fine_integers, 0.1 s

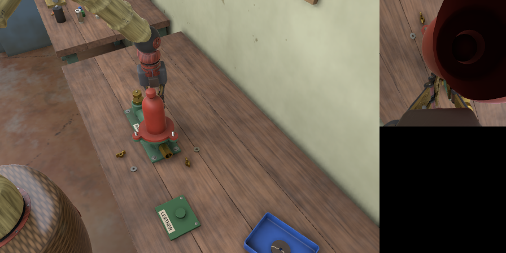R 632 80 120, 0 0 -100, -81 58 0, 14. Camera 100 -603 902, 49 48 -72, 67 -74 -3
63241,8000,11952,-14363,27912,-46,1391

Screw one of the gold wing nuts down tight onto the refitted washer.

63075,7933,11874,-12509,28807,-54,2891
